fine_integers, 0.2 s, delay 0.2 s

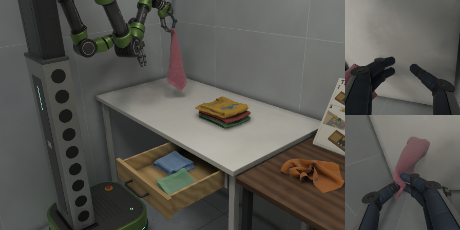R 602 7 1172, 31 1 -95, -93 20 -30, 0, tips 0 -5 145, 12 4 146, -12 5 147. L 521 214 959, -2 -31 -95, 31 90 -30, 27, tips 0 23 146, 12 -22 147, -12 -21 147. Base. Camera -599 -1566 1479, 55 74 -38, 79 -61 -5
60226,729,117237,-18195,22323,-2821,0,0,-509,14512,1151,392,14626,-1152,453,14710,52139,21411,95865,4819,30347,-4818,2739,0,2267,14572,1152,-2216,14696,-1151,-2148,14686,0,0,0

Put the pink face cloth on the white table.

63913,3651,116178,-19548,20718,-2806,0,0,1858,13120,1151,-1373,13712,-1151,-1602,13638,52151,21419,95856,4818,30353,-4834,2697,0,2230,14568,1151,-2226,14690,-1151,-2114,14678,4,0,1
